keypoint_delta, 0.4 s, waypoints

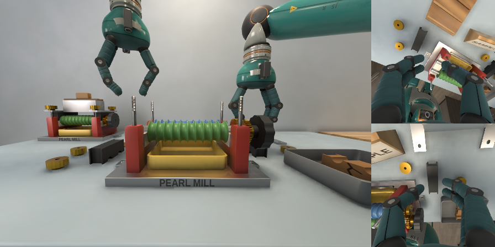R 173 29 317, 0 100 -1, 100 0 0, 35, tips 0 -26 145, 12 26 147, -12 26 147. L -121 -50 279, 1 100 1, 90 -1 43, 34, tips 0 25 145, 12 -25 146, -12 -26 146. Base. Head 1 6. Camera 106, 0 10 99, 100 0 0

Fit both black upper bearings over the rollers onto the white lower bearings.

R500500500495501500504501500t500500500i500500500m500500500 L452527502510500480491499520t500502501i500499500m500500500 B500500500 E499500
